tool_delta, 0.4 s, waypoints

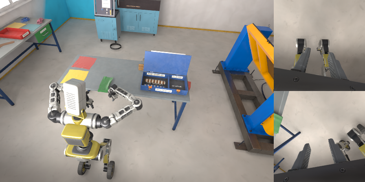R -235 1230 1033, -22 96 20, 62 29 -73, 44. L -438 1237 920, 15 99 4, 95 -14 -28, 43. Base. Camera 1386, 2 73 68, 100 -2 0

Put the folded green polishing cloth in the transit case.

R507487511516501514503 L536456500486507474504 B500500500
